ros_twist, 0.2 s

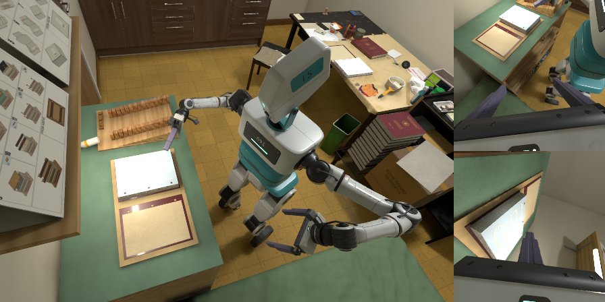R 412 -334 138, 80 52 -29, 12 34 93, 0. L 306 293 259, 13 -58 -80, -93 -35 10, 128. Base. Camera 737 350 1151, -44 -40 -80, -77 63 12

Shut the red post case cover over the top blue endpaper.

right_twist: {linear: {x: 0.000, y: 0.000, z: 0.000}, angular: {x: 0.00, y: 0.00, z: 0.00}}
right_gripper: {position: 0.001}
left_twist: {linear: {x: 0.000, y: 0.000, z: 0.000}, angular: {x: 0.00, y: 0.00, z: 0.00}}
left_gripper: {position: 0.128}
cmd_vel: {linear: {x: 0.000, y: 0.000}, angular: {z: 0.00}}
